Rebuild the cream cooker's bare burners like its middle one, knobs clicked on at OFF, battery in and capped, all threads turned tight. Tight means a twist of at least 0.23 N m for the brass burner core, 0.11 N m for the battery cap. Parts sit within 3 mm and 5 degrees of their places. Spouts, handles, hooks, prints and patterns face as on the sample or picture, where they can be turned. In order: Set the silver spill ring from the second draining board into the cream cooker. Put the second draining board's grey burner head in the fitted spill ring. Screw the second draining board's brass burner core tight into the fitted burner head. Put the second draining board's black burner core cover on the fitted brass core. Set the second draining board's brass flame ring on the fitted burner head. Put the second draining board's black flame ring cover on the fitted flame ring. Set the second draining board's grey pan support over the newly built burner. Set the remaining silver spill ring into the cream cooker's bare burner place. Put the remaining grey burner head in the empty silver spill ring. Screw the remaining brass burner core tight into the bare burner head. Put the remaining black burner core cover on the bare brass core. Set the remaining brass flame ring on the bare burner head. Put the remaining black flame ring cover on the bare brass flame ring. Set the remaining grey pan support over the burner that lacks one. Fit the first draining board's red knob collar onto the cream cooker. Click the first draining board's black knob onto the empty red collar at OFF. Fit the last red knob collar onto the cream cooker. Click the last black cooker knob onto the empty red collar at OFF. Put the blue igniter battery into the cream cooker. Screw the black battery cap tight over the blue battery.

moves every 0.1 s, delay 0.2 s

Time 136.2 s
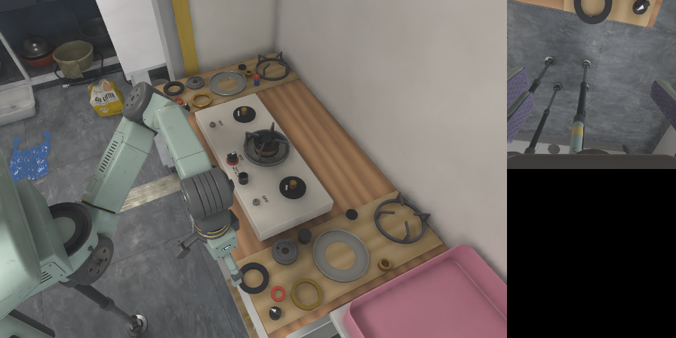C552 R483679326500600500557500418120e440642403

hold
B503501500
B512505500
B524510500
B535515499
B545518499
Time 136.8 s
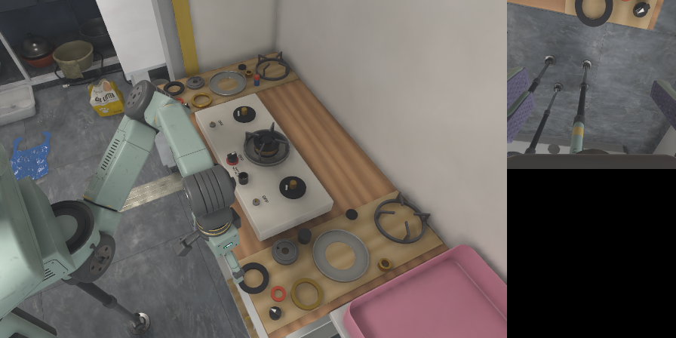C552 R486679332500600500557500418120e443642407

B552521499
B558523499
B560525499
B559524499
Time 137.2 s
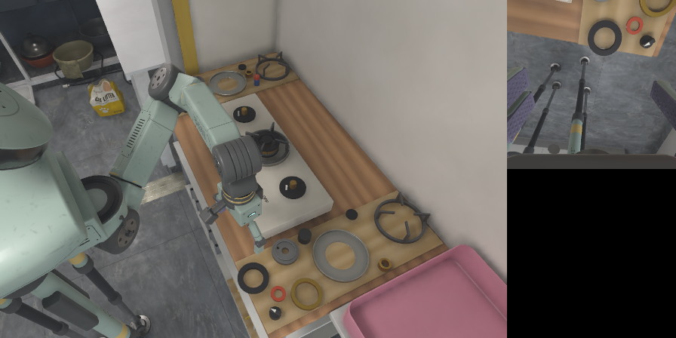C552 R498679350500600500557500418120e456642426

B557523499
B552521499
B545519499
B536515499
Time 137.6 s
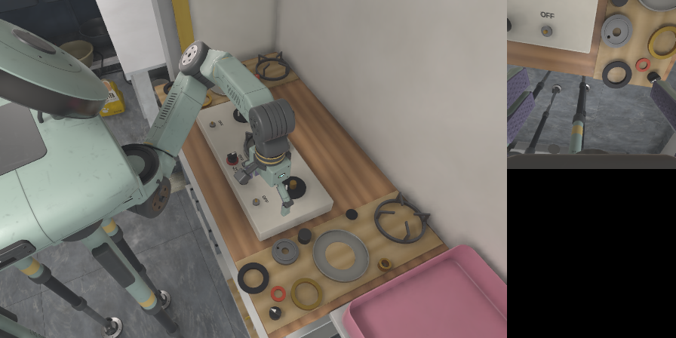C552 R513679372500600500557500418120e471642448

B527511499
B514506500
hold
hold
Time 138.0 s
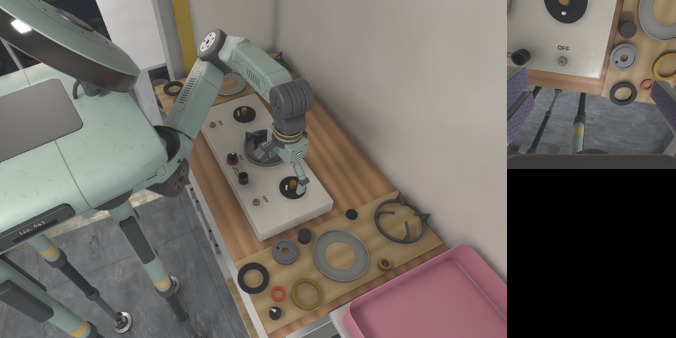C552 R521679383500600500556500417120e478642459

hold
hold
hold
hold
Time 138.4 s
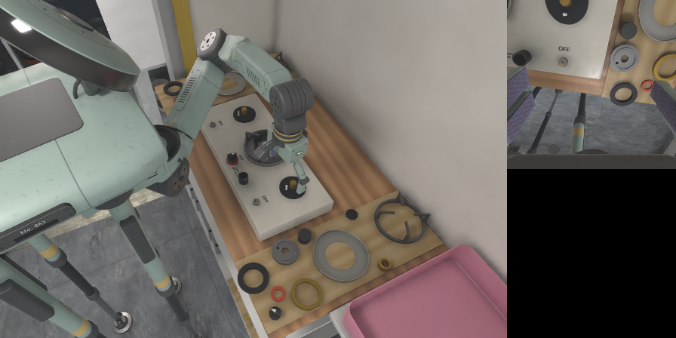C552 R520679382500600500556500417120e478642459

R508506494500499500460
R518513488500497500460
R529521480500496500460e531507486
R536527475500495500460e542516481
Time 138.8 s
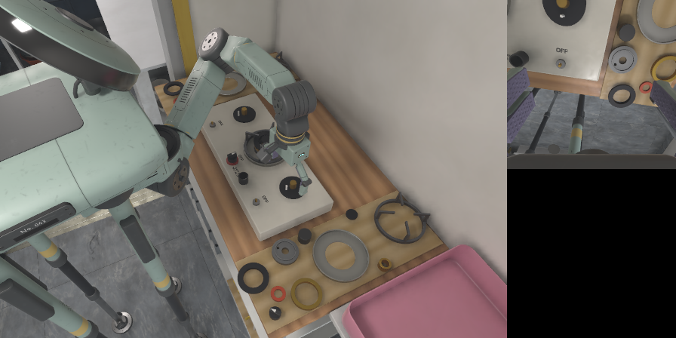C552 R524681380500600500558500419116e481641457

R540531472500494500460e542515477
R540531472500494499460
R540530473500494499460
R539530473500494499460
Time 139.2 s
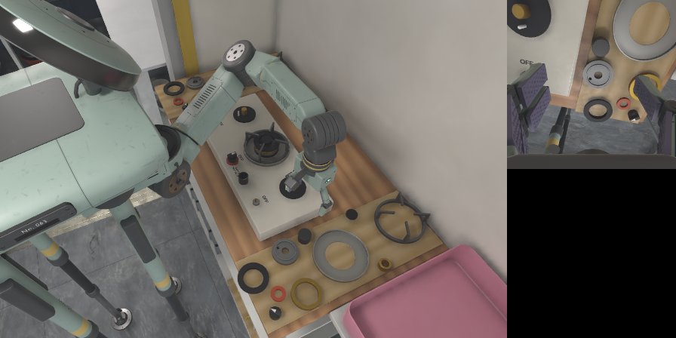C552 R542695368499600501565501424078e498647448

R539531473499494499460
R539531473499494499460
R539532474500494498500
R539533474500494498500
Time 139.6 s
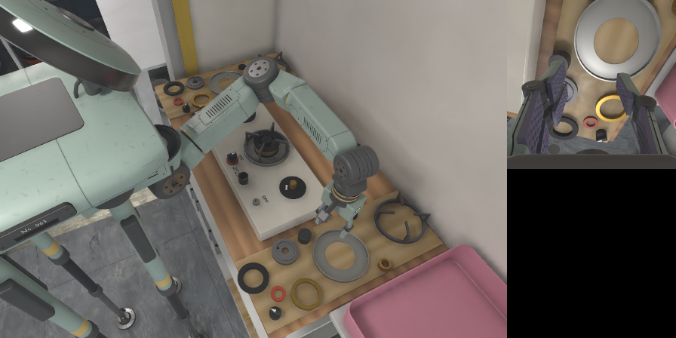C552 R558709356499600500572501430041e512652435

R538535474500494499500
R536535475499494499500
R528530481499495499500
R519525487500496499500
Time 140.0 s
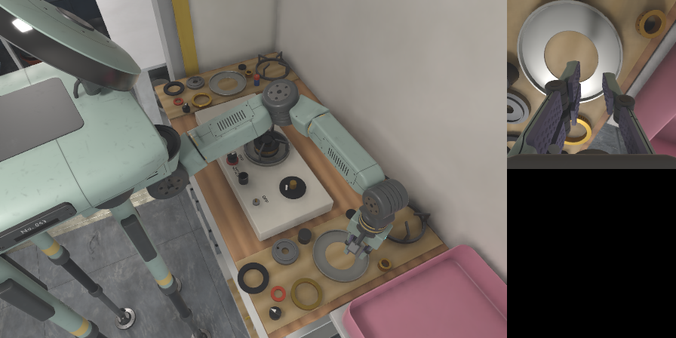C552 R574723346499600500578501437024e522660421

R510514493
hold
R500500500499500499500
hold
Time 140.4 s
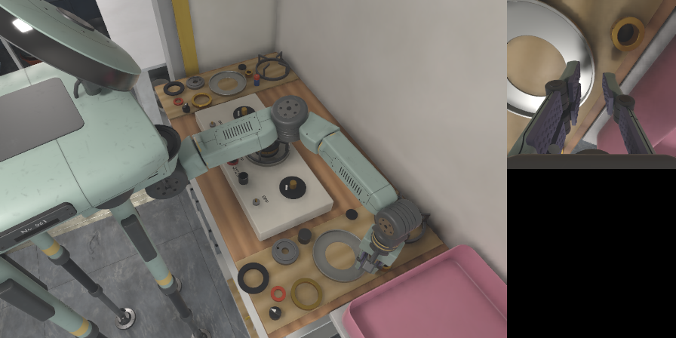C552 R578728343499600501579501439024e525664416

hold
hold
hold
R500509500
R500517500
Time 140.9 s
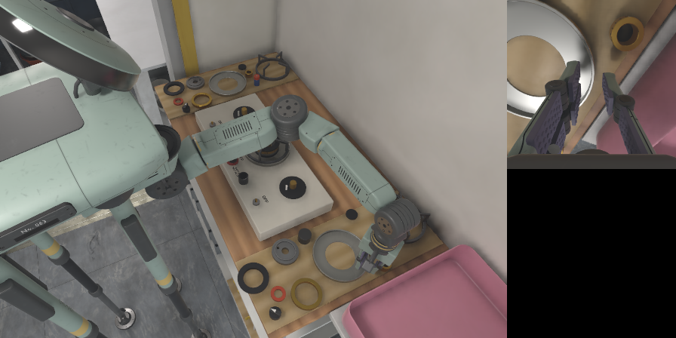C552 R577728343500600500579500439024e525664417

R500518500
R500512500
R500506499
hold
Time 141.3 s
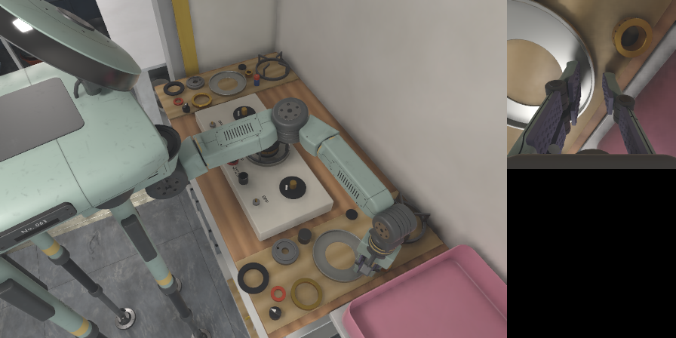C552 R577735343500600500579500439024e525667417

R500501500
hold
R500501500500500500476
hold
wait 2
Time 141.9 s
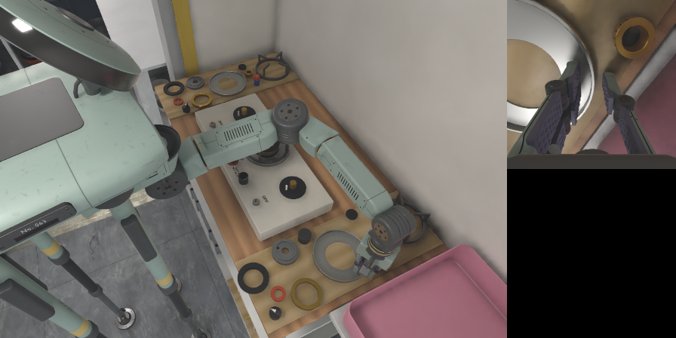C552 R577735343500600500579500439021e525667417

hold
hold
hold
hold
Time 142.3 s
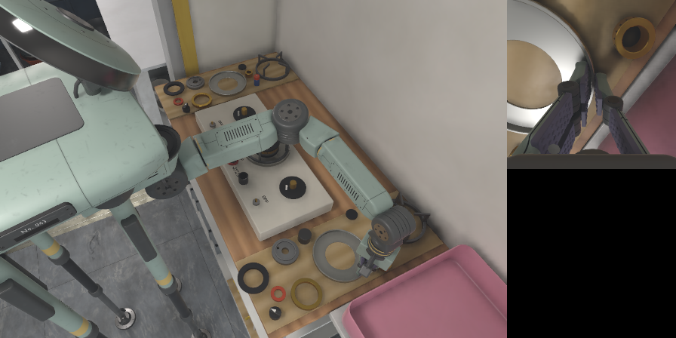C552 R577735343500600500579500439006e525667417

hold
hold
hold
hold
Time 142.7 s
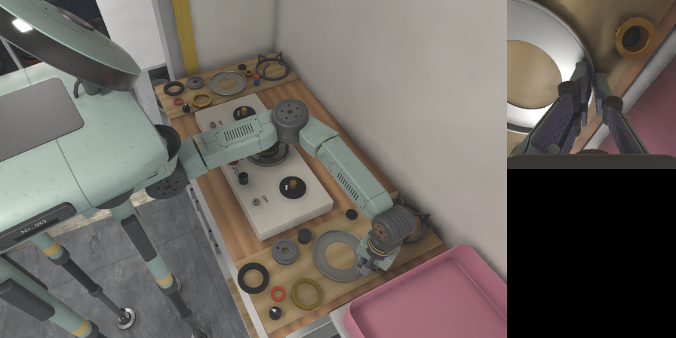C552 R577735343500600500579500439006e525667417

R500487501
R498473503
R492459512
R485452523
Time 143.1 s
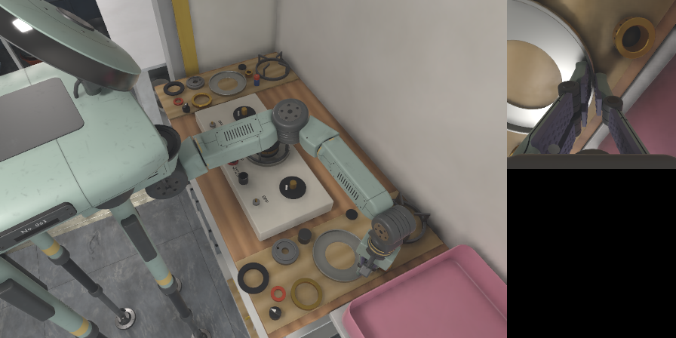C552 R577732343500600500579500439005e525665417

R478455535
R473463543
R469474548
R467481551
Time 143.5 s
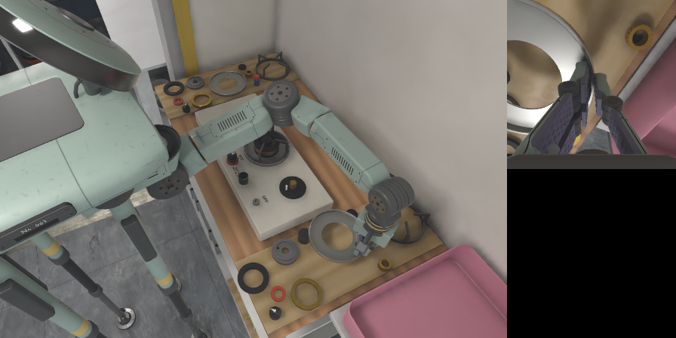C552 R569712357501600500579499439005e516655430

R466489553
R466495553
R466505552
R469514548
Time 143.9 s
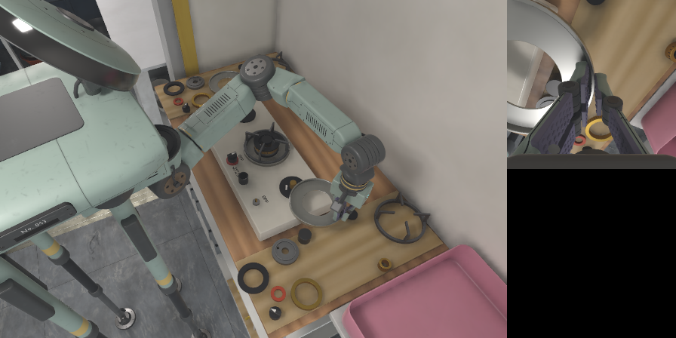C552 R555707378501600500579499439005e499652450

R479524532
R490528514
R498520504
hold
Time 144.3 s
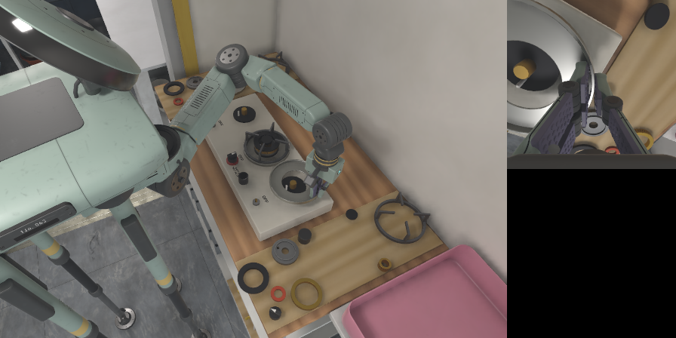C552 R546715392500600500579499439005e487657461

hold
hold
R500500500
R499502500
